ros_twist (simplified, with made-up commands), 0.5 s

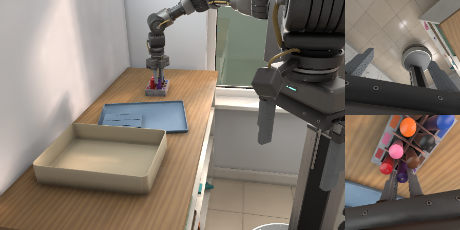R 294 -743 938, 0 0 -100, -97 -23 0, 21. L 562 394 1260, 0 0 -100, 0 -100 0, 110. Base. Camera 868 658 1519, -37 -81 -46, -90 43 -3

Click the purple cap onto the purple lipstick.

right_twist: {linear: {x: -0.001, y: -0.001, z: 0.001}, angular: {x: 0.00, y: 0.00, z: 0.00}}
right_gripper: {position: 0.036}
left_twist: {linear: {x: 0.000, y: 0.000, z: 0.000}, angular: {x: 0.00, y: 0.00, z: 0.00}}
left_gripper: {position: 0.110}
cmd_vel: {linear: {x: 0.000, y: 0.000}, angular: {z: 0.000}}
